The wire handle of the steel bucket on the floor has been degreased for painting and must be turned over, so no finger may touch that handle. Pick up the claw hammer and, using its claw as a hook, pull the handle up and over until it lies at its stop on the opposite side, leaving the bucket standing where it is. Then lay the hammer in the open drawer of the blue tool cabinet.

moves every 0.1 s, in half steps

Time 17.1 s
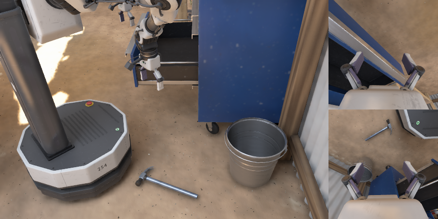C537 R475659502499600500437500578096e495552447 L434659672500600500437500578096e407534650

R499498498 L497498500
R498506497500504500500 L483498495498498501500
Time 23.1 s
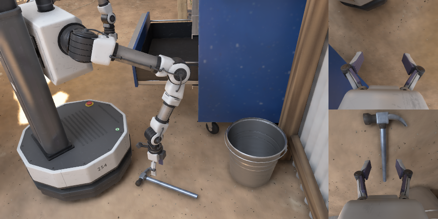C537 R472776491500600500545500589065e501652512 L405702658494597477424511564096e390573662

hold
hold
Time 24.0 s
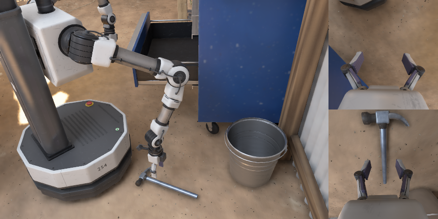C537 R472781491500600500545500589065e500656513 L405702658494597477424511564096e390573662

R504574499
R501576502502500499500
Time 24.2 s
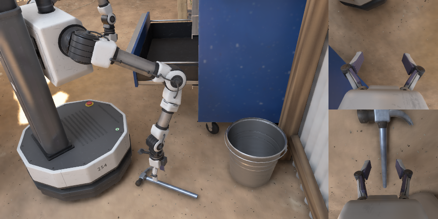C537 R473788491499600500545501589065e496662514 L405702658494597477424511564096e390573662

R500568503
R497560502
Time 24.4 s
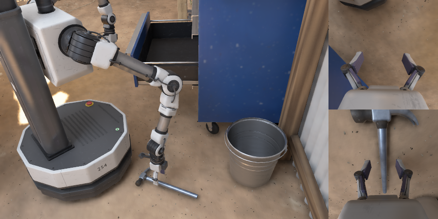C537 R473795491500600500545500589065e492668515 L405702658494597477424511564096e390573662

R497548502
R497538502
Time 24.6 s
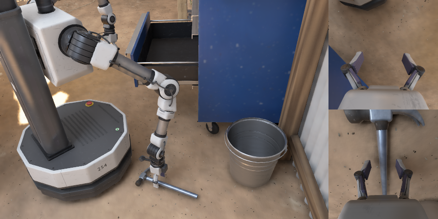C537 R472799491500600500545500589065e488673515 L405702658494597477424511564096e390573662

R497528502
hold
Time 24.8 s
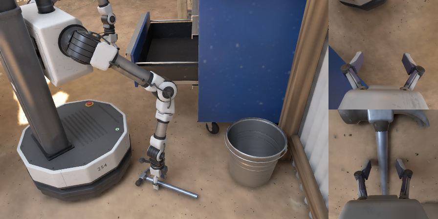C537 R472803492500600500545500589065e486675515 L405702658494597477424511564096e390573662

R500504500
hold
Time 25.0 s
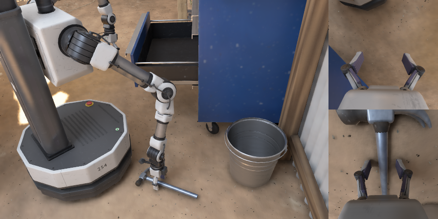C537 R472804492500600500545500589065e485676515 L405702658494597477424511564096e390573662

R500498500500500500460
R500498500500500500460
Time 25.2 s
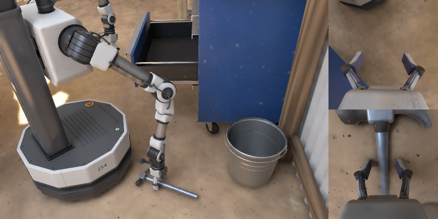C537 R472804492500600500545500589065e485676515 L405702658494597477424511564096e390573662

R500498500500500500460
R500500500500500500460
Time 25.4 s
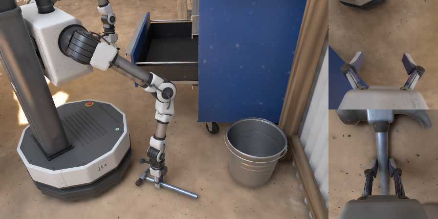C537 R472804492500600500545500589021e485676515 L405702658494597477424511564096e390573662

R500500500500500500470
hold
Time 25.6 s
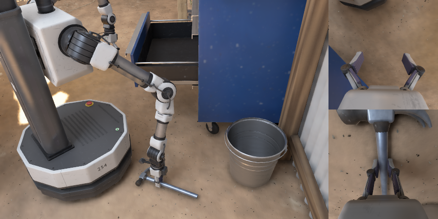C537 R472804492500600500545500589021e485676515 L405702658494597477424511564096e390573662

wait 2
R515478493502500499500
R533458487
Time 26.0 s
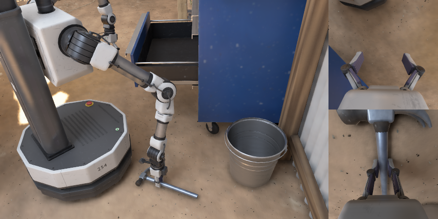C537 R472804492500600500545500589021e486675515 L405702658494597477424511564096e390573662

R561438474501504502500
R582432465498506504500
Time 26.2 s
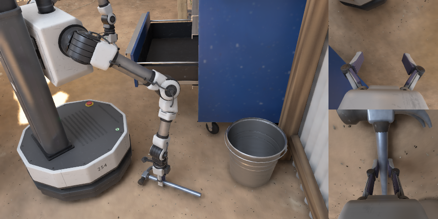C537 R477798489499600501545499589021e491670512 L405702658494597477424511564096e390573662

R599436457491508502500
R602444452483506498500
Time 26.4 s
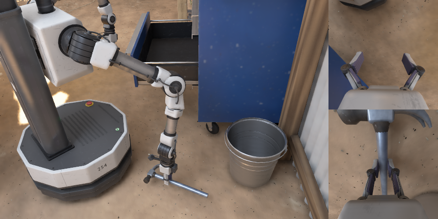C537 R486792485498600500548502588021e497663507 L405702658494597477424511564096e390573662

R604452454476506496500 L498500501
R600454456473506496500
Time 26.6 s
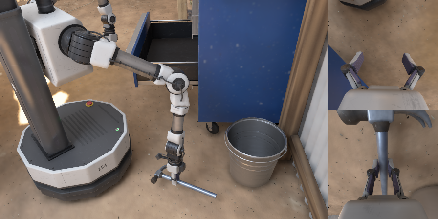C537 R494789482498600495549506587021e500657504 L405702658494597477424510564096e390573662

R582462468476506496500
R558470480482504496500
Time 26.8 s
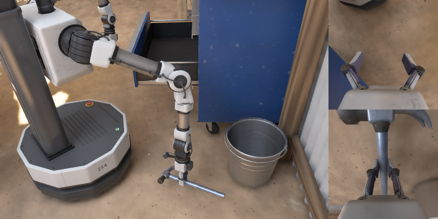C537 R503785477499599486551513585021e502654503 L405702658494597477424510564096e390573662

R541478488488502497500
R534480491490502497500
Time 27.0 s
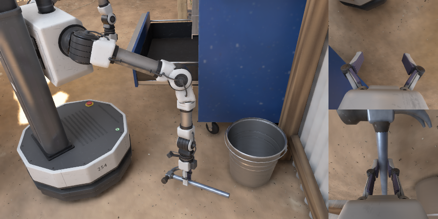C537 R508782475499598480552517584021e503652503 L405702658494597477424510564096e390573662

R537478491489502496500
R535474490486502496500
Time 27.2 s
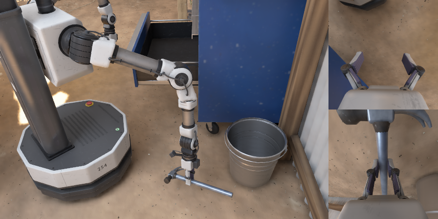C537 R511781474499597477553520583021e503651503 L405702658494597477424510564096e390573662

R556460487481504492500
R578444482476504489500
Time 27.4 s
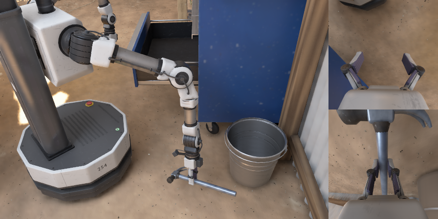C537 R516778473500596472554523581021e504650503 L405702658494597477424510564096e390573662

R593428475473504486500
R594422467475502484500
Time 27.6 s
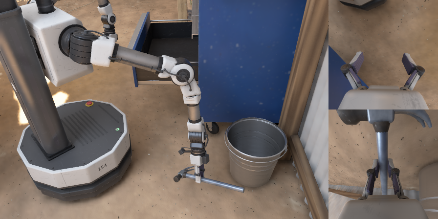C537 R522774471503594466555527579021e505646503 L405702658494597477424510564096e390573662

R586422457475500481500
R581424451475498479500
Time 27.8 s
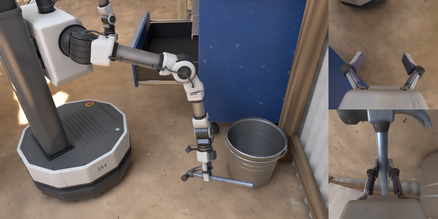C537 R531767468508591458557530576021e507642501 L405702658494597477424510564096e390573662

R575424446476496476500
R570424447476494473500
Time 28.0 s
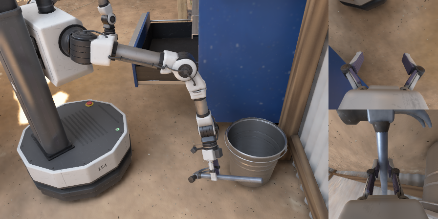C537 R539761463514586451559533574021e508638499 L405702658494597477424510564096e390573662

R565422453475494471500
R564422462475494469500
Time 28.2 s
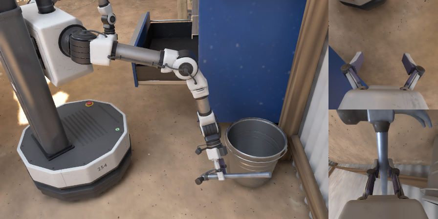C537 R547753456525579443560533573021e509635496 L405702658494597477424510564096e390573662

R563420473475492466500
R559422484477492465500
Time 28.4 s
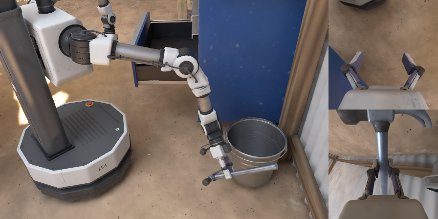C537 R553746453534571438562532571021e509633495 L405702658494597477424510564096e390573662

R553430499481494469500
R542442508486496476500
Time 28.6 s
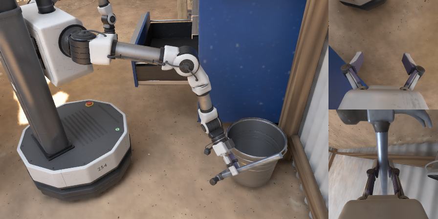C537 R559739453543562434564530571021e510631495 L405702658494597477424510564096e390573662

R526462510492498486500
R511480507495498494500
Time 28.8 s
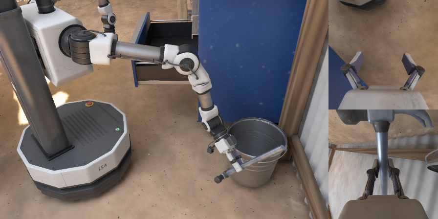C537 R561736453547558433565529571021e510630496 L405702658494597477424510564096e390573662

hold
R498494501
